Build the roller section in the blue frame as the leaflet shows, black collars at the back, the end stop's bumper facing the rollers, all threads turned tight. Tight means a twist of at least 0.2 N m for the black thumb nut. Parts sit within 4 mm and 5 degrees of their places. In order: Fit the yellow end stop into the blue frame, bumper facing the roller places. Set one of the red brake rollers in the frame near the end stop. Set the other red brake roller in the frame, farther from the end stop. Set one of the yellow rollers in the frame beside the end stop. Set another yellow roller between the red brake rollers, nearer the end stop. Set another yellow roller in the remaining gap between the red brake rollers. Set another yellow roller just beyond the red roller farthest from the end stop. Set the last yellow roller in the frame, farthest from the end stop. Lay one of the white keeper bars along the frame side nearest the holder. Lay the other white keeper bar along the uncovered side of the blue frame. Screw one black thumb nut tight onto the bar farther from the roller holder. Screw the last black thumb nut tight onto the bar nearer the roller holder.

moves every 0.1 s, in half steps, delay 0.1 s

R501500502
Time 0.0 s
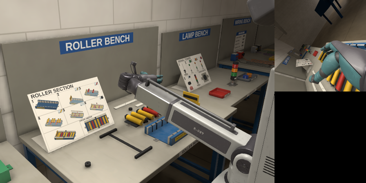C521 R523598586517508598597517482093t515490622i521603619m504605623r487605619l472601598e507599527

R501496502
R499488503e500486500
R499476503e500474500
R501466502e500464500
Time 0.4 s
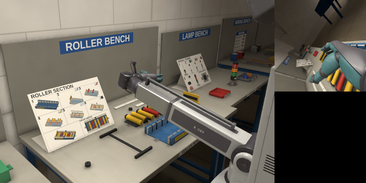C521 R523596586517508598597517482093t515490622i521603619m504605623r487605619l472601598e507598527

R501456502e500456500
R499446503e500446500
R499452503e500452500
R501466502e500466500
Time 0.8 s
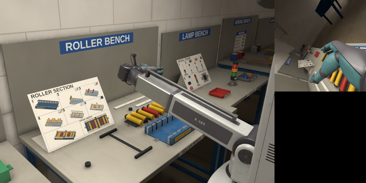C521 R523585586517508598597517482093t515490622i521603619m504605623r487605619l472601598e507588527

R501464502e500464500
R499458503e501458502
R499468503e499466498
R501470502e500468500
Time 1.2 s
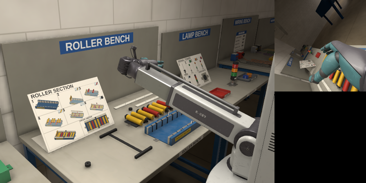C521 R523577586517508598597517482093t515490622i521603619m504605623r487605619l472601598e507580527

R501460502e500458500
R501458502e500456500
R499456503e499454498
R499456503e500454500
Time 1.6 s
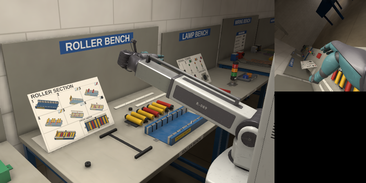C521 R523568586517508598597517482093t515490622i521603619m504605623r487605619l472601598e507571527

R501458502e500458500
R501458502e500458500
R499464503e500462500
R499476503e500474500
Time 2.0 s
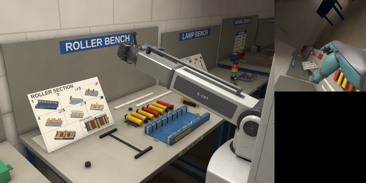C521 R523559586517508598597517482093t515490622i521603619m504605623r487605619l472601598e507561527

R501488502e502486499
hold
hold
hold
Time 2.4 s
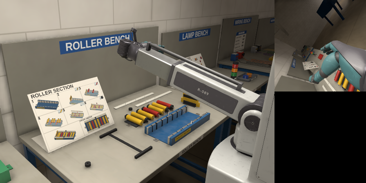C521 R523557586517508598597517482093t515490622i521603619m504605623r487605619l472601598e507558527

R499498503
hold
B499497500
B497490500
B494480500
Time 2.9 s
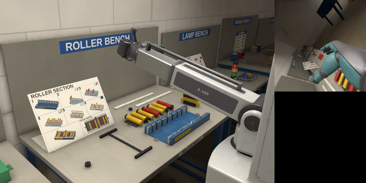C521 R524556586517508598597517482093t515490622i521603619m504605623r487605619l472601598e507558527

B491469500
B489461500
B487455500
B485449500
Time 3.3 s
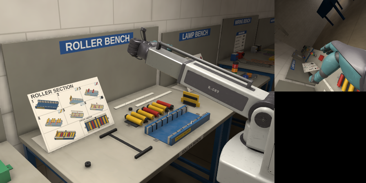C521 R538556594517508598597517482093t515490622i521603619m504605623r487605619l472601598e519558534

B483445500
B483445499
B484445499
B485447500
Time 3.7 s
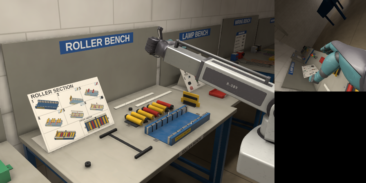C521 R560556606517508598597518482093t515490622i521603619m504605623r487605619l472601598e540558545

B486452500
B487458500
B490466500
B493475500
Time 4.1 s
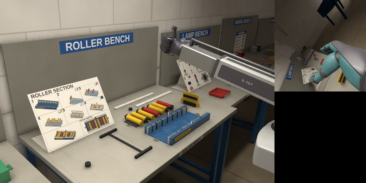C521 R577556615517508598597518482093t515490622i521603619m504605623r487605619l472601598e560558555

B496485500
hold
hold
hold
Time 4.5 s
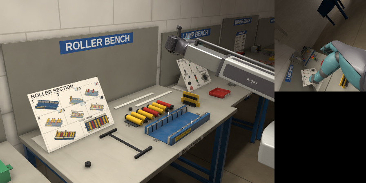C521 R584556619517508598597518482093t515490622i521603619m504605623r487605619l472601598e567558559

hold
hold
hold
Rr500497501
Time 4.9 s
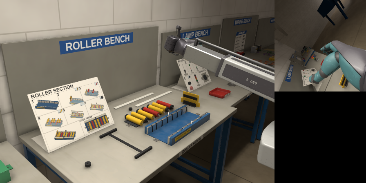C521 R583556619517508598597517482093t515490622i521603619m504605623r487605619l472601598e567558559

Ri501500500m501500500r500478503l501490505
Ri502500500m502500500r501449493l503466506
Rr503434467l507442491
Ri502500500r503451460l508445473
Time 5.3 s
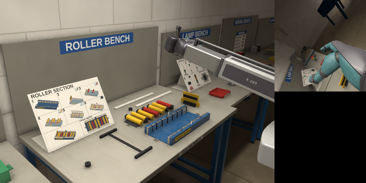C521 R583556619517508598597517482093t515490622i523603619m505605623r488570620l474580606e567558559

Rr503475466l506464467
Rr501494484
Rr501498494
R499500506499498498500t500503500i500498501m500498500r500499496l502499496
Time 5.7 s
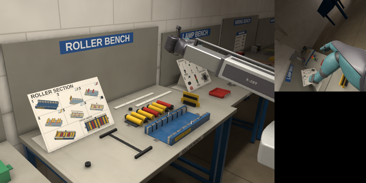C521 R583556619517508598597517482093t515490622i524603619m506605623r491532581l481533573e567558559

R497496517501494494500t500506500i500495502m500494500
R492492532502488489500t500509500i500492502m500491500
R486486551501478480500t500510500i500491503m500489500
R477480566502468470500t500511500i500490502m500489500
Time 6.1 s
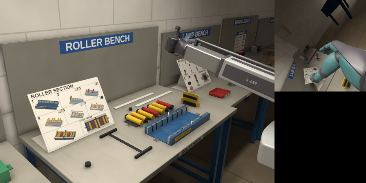C521 R582555622512506599598513487088t515496622i524599621m506600623r491531578l482532571e567558561

R468478574502464463500t500511500m500489500
R464478575503462457500t500511500i500492501m500489500
R459482568502462453500t500509500i500491501m501489500
R459486561503462450500t500506500i500489500m501489500
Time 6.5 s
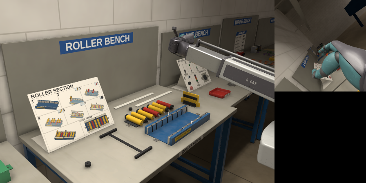C521 R574550639486506599597482515060t515510622i524587623m506584623r491531578l482532571e572561568

R456492553503464450500t500505500i500489500m500488500
R456498549504466452500t500505500i500492500m500495500
R455504545505466451500t500506500m500495500
R456510539504468449500t500507500i500495500m500498500
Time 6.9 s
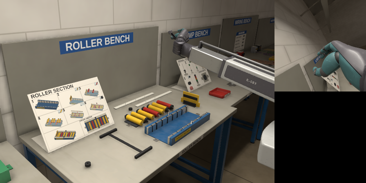C521 R563549650465513593577448537042t515517622i524575623m506573623r491531578l482532571e578564575

R457516533506470448500t500501499i499495499m500496499
R459520528506470448500t500498500i500498500m500499500
R462528526506470448500t499500500
R464534522506470448500t500502500i501500500m500499500
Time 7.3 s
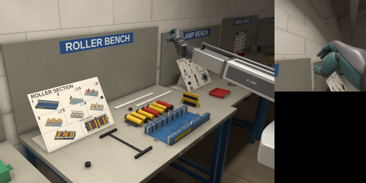C521 R553553657453527584541422548036t515519622i524571623m506570623r491531578l482532571e583567583

R469542518506470448500t501518496i499492499m500492498r500499497l501499498
R471546515507470449500t500502500i499500500m500501500r500500499l501500500
R477550513507470449500t500500501i500502500r500501500
R481556511506470448500r500501501
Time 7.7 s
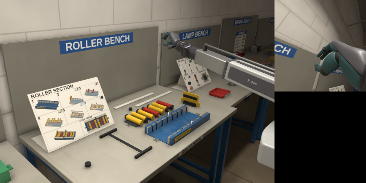C521 R546563660449542575497412548025t515528621i523568623m506568622r491531577l482532570e589571590

R486564507506468448500
R492568506507468449500
R499570503508466451500
R506574501505466451500
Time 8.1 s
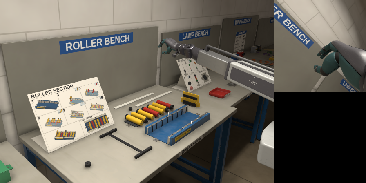C521 R544577661452557566454419536032t515524622i524571623m506571623r491532578l482532570e596573598

R513576498504466452500
R521578498505464453500
R527578497503462455500
R534580494503460455500
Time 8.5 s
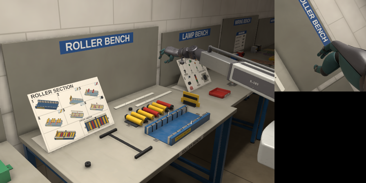C521 R547593661458569559424438519032t515524622i524571623m506571623r491532578l482532570e602577607

R544580490501458456500
R552576491498458458500
R561576490496456459500
R567574489496456462500
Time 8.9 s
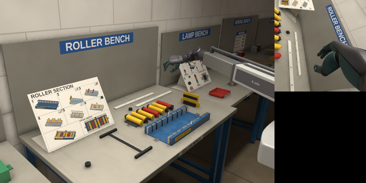C521 R558613658468582547405470487032t515524622i524571623m506571623r491532578l482532570e610580617

R575568486493454464500
R584564485490452463500
R591556485488452467500
R593550484485452471500
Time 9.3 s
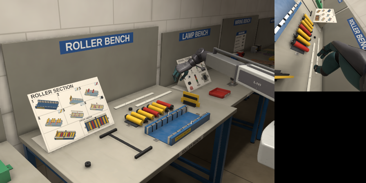C521 R576628654477591533411494454032t515524622i524571623m506571623r491532578l482532570e618584628

R589540486482456476500
R577528489482464481500
R556516494487474487500
R532508498492484491500
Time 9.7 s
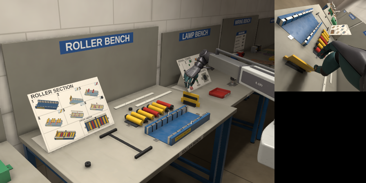C521 R593636650483597518427500431032t515524622i524571623m506571623r491532578l482532570e626587639

hold
R500500500
hold
hold
hold
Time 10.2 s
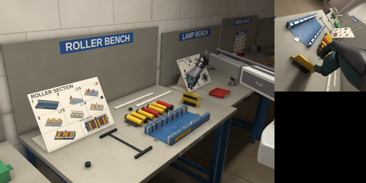C521 R598637650486598513432500427032t515524622i524571623m506571623r491532578l482532570e628588642

hold
hold
R498500501
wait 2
R498508501
R497518499
R497532499
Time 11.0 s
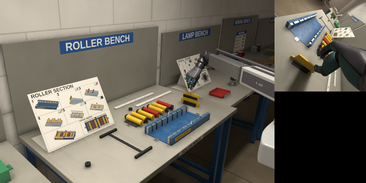C521 R598638650486598513432500427032t515524622i524571623m506571623r491532578l482532570e627588642

R496544501
R496550501
R497550499
R497546499
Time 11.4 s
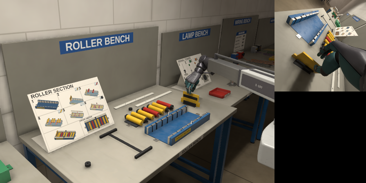C521 R597648650486598513432500427032t515524622i524571623m506571623r491532578l482532570e627596642

R498538501
R500528500
R500518500
R500508500
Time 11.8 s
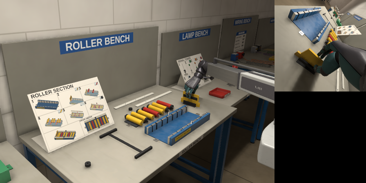C521 R597656650486598513432500427032t515524622i524571623m506571623r491532578l482532570e627604642

hold
hold
Rt500504499i500499500m500498500
Rt500507499i500496500m500495500
hold
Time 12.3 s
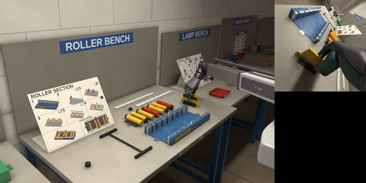C521 R597656650486598513432500427030t515526622i524571623m506570623r491532578l482532570e627605642

Ri500496500m500495500
Rt500503500i500495500m500495500
Rt500503500m500495500
Ri500495500m500495500
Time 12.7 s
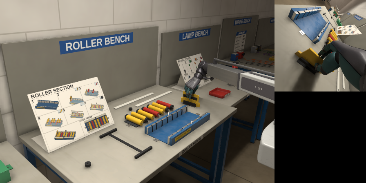C521 R597656650486598513432500427020t515531622i524566623m506565623r491532578l482532570e627605642

Rt500503500i500495499m500495500
Rt500503500m500495500
Rt500504500i500497499m500495500
Rt500499500i500499500m500499500
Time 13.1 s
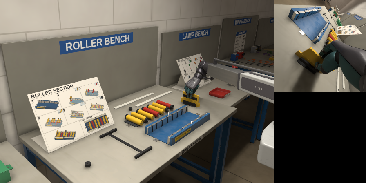C521 R597656650486598513432500427010t515534622i524560622m506559623r491532578l482532570e627605642

hold
hold
Ri500498500
Ri500495499
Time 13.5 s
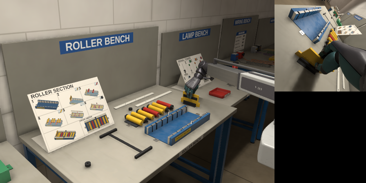C521 R597656650486598513432500427011t515532622i524559622m507558623r491532578l482532570e627605642

hold
Rt500502500i500499500m500499500
Rt500508498i499498500m500496499r500499499
Rt501514496i498496499m499494497r500499496l501499497
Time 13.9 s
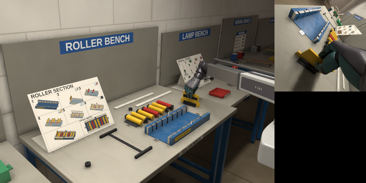C521 R597656650486598513432500427010t515532622i524557622m506558623r491532578l482532570e627605642

Rt502517494i498493498m499492496l502499496
R498498501t502515494r500499496
R498488501t502515495i499492498r500499496l502500496
R499474498m500492497r500499496l501499496
